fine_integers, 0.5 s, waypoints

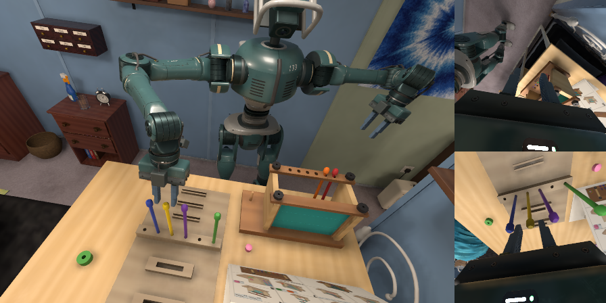R 549 -387 235, 25 -7 -97, 26 97 0, 34. L 334 324 294, 2 -20 -98, 99 11 -1, 39. Base. Camera 869 -304 719, -71 15 -69, 12 99 9
54866,-38679,23530,3731,28573,-482,3361,33406,32381,29445,19925,22232,-2126,3911,0,0,0

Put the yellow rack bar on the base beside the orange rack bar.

55467,-38858,21302,3714,28546,-477,3361,33399,32393,29428,19927,22231,-2130,3911,-2,0,3
